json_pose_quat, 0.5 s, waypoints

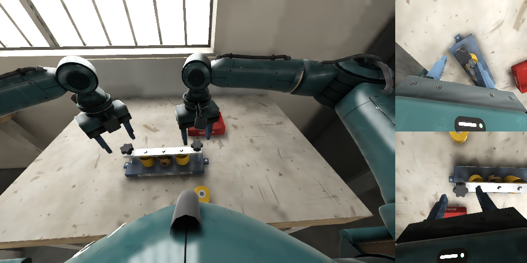R 400 -19 150, -1 1 -100, -25 97 1, 66. L 399 223 150, -1 0 -100, 71 -71 0, 66. Base. Head -3 45. Camera 111 -5 466, 71 -4 -70, -6 -100 0
{"right": {"position": [0.400, -0.019, 0.150], "rotation": [0.004, 0.127, -0.992, -0.007], "gripper": 0.066}, "left": {"position": [0.399, 0.223, 0.150], "rotation": [0.000, 0.924, 0.382, -0.006], "gripper": 0.066}, "base": [0.000, 0.000, 0.000], "head": [-0.060, 0.779]}

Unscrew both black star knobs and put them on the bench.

{"right": {"position": [0.405, -0.023, 0.107], "rotation": [0.007, -0.236, -0.972, -0.008]}, "left": {"position": [0.403, 0.222, 0.118], "rotation": [0.004, 0.996, -0.094, -0.004]}}
